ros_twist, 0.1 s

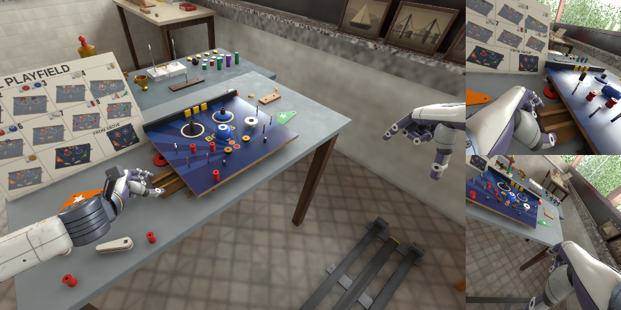R 383 -445 1007, 0 0 -100, 99 10 0, 72, tips 15 -12 123, 15 106 123, 6 43 75, -10 40 66, -21 39 59. L 576 107 828, 34 -70 -63, -90 -44 0, 37, tips 15 -11 124, 15 -81 125, 6 -44 70, -10 -40 61, -22 -40 55. Base. Head -13 44. Camera 130 -18 1331, 70 -16 -70, -22 -98 0

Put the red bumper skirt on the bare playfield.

right_twist: {linear: {x: 0.000, y: 0.000, z: 0.000}, angular: {x: 0.00, y: 0.00, z: 0.00}}
right_gripper: {position: 0.072}
right_thumb: {thumb_x: 0.000, thumb_y: 0.000, thumb_z: 0.000}
right_index: {index_x: 0.000, index_y: 0.000, index_z: 0.000}
right_middle: {middle_x: 0.000, middle_y: 0.000, middle_z: 0.000}
right_ring: {ring_x: 0.000, ring_y: 0.000, ring_z: 0.000}
right_little: {little_x: 0.000, little_y: 0.000, little_z: 0.000}
left_twist: {linear: {x: -0.038, y: 0.092, z: 0.068}, angular: {x: 0.00, y: 0.00, z: 0.00}}
left_gripper: {position: 0.035}
left_thumb: {thumb_x: 0.000, thumb_y: 0.000, thumb_z: 0.000}
left_index: {index_x: 0.000, index_y: 0.000, index_z: 0.000}
left_middle: {middle_x: 0.000, middle_y: 0.000, middle_z: 0.000}
left_ring: {ring_x: 0.001, ring_y: 0.002, ring_z: 0.010}
left_little: {little_x: 0.000, little_y: 0.000, little_z: 0.000}
cmd_vel: {linear: {x: 0.000, y: 0.000}, angular: {z: 0.00}}
head: {pan: 0.00, tilt: 0.00}
